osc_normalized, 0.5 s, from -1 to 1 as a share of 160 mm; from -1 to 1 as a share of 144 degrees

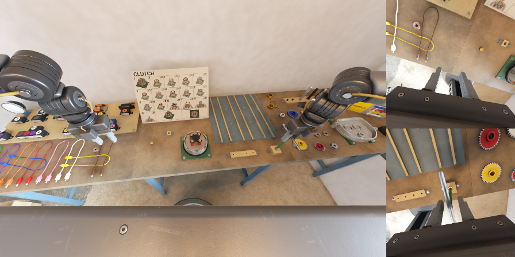R 433 -444 131, 0 0 -100, 12 -99 0, 34. L 386 345 194, 0 0 -100, 22 -98 0, 43. Base. Head 0 54. Camera 123 0 640, 58 0 -81, 0 -100 0

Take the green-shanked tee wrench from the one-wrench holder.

[0.001, -0.001, -0.003, 0.000, 0.000, 0.000, 0.99, 0.000, 0.000, 0.000, 0.000, 0.000, 0.000, 0.22, 0.000, 0.000, 0.000, 0.000, 0.000]
